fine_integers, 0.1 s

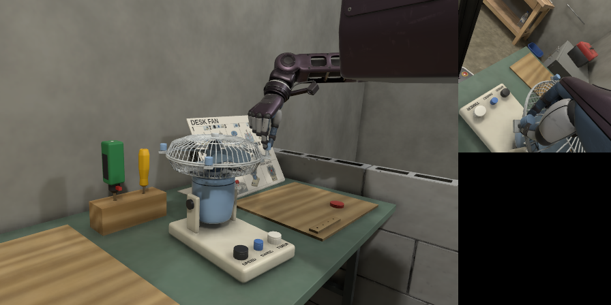R 417 -98 245, 0 0 -100, -33 94 0, 4, tips 14 27 104, 14 50 106, 6 38 52, -9 36 47, -18 35 43. Base. Camera -127 381 363, 81 -55 -20, -56 -83 4
41750,-9847,24494,5311,-30947,0,385,1372,2747,10431,1428,4966,10568,562,3818,5234,-856,3590,4674,-1829,3531,4292,0,0,0

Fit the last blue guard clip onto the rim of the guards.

41779,-9867,23954,5311,-30951,4,0,1585,4133,9952,1585,3566,10050,563,3819,5224,-880,3522,4711,-1797,3533,4302,7,-7,-4
